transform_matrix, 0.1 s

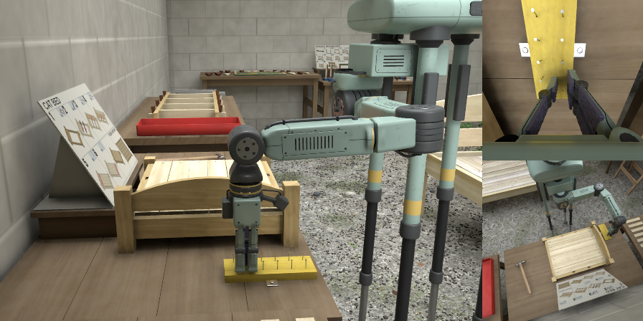R 572 398 40, 0 0 -100, 0 100 0, 16. Base. Camera 645 1261 489, -7 -96 -26, -100 8 -1
matrix: -1.000 0.003 0.000 0.572 0.003 1.000 -0.004 0.398 0.000 -0.004 -1.000 0.040; gripper: 0.016
base: 0.000 0.000 0.000

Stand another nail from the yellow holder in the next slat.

matrix: -1.000 0.003 0.001 0.572 0.003 1.000 -0.004 0.398 -0.001 -0.004 -1.000 0.036
